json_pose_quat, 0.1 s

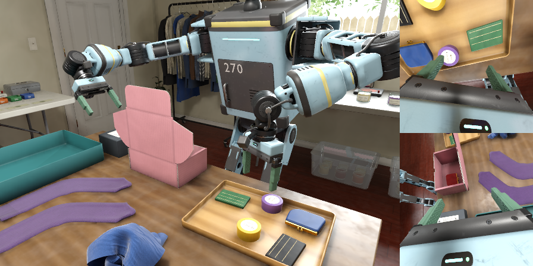R 591 -255 1014, -7 71 -70, 99 11 1, 110. L 448 300 881, 1 -2 -100, -29 -96 1, 100. Base. Camera 1064 647 1277, -69 -64 -35, -68 74 -1
{"right": {"position": [0.591, -0.255, 1.014], "rotation": [0.286, -0.613, -0.688, -0.261], "gripper": 0.110}, "left": {"position": [0.448, 0.300, 0.881], "rotation": [0.008, 0.989, -0.146, 0.004], "gripper": 0.100}, "base": [0.000, 0.000, 0.000]}

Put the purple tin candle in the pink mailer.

{"right": {"position": [0.591, -0.255, 1.015]}, "left": {"position": [0.448, 0.339, 0.864], "rotation": [0.005, 0.986, -0.165, 0.008]}}
